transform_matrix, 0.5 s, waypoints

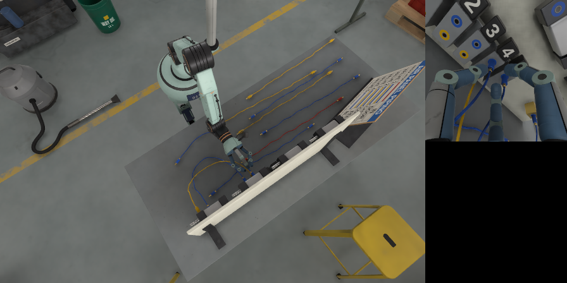R 620 -64 973, 99 2 -12, 6 -92 39, 29, tips 0 -23 147, 19 11 146, -19 11 146. Base. Camera 844 -285 2083, -35 13 -93, 54 84 -8
matrix: 0.106 0.063 0.992 0.620 0.392 -0.920 0.017 -0.064 0.914 0.387 -0.123 0.973; gripper: 0.029; thumb: 0.000 -0.023 0.147; index: 0.019 0.011 0.146; middle: -0.019 0.011 0.146
base: 0.000 0.000 0.000

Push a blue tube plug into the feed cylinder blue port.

matrix: 0.412 -0.038 0.911 0.537 0.332 -0.924 -0.188 -0.105 0.849 0.380 -0.368 1.005; index: 0.020 0.011 0.146; middle: -0.020 0.011 0.146
